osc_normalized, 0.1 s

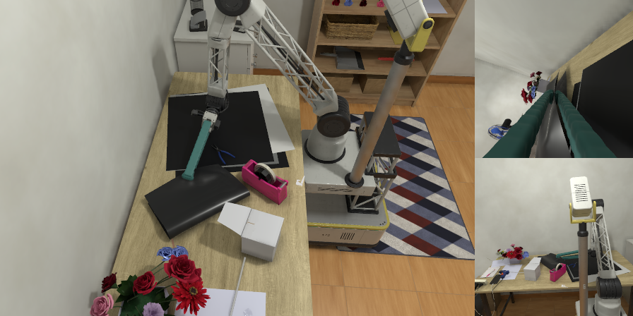R 686 357 52, 19 96 -18, 19 -22 -96, 1. Camera 415 1228 1206, 5 -65 -76, -100 -7 0

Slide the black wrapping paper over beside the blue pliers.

[0.000, 0.000, 0.000, 0.000, 0.000, 0.000, 1.00]
